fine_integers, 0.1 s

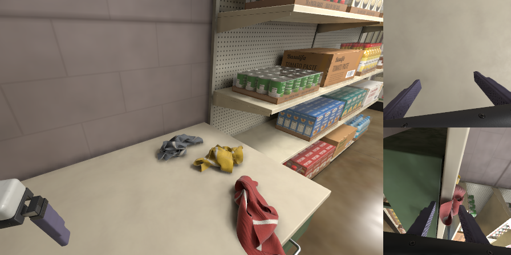R 412 -195 812, 100 4 -3, 3 2 100, 55. L 361 308 1012, 25 7 -97, 27 -96 0, 128. Base. Head 0 27. Camera 162 0 1354, 89 0 -45, 0 -100 0
41180,-19480,81183,11971,12709,12149,5526,36138,30774,101154,-30504,-4164,-3979,12800,0,0,0,1,4704

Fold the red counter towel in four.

40881,-19680,81780,11948,12693,12162,5126,36135,30774,101156,-30504,-4164,-3979,12800,-18,-1,-2,1,4709
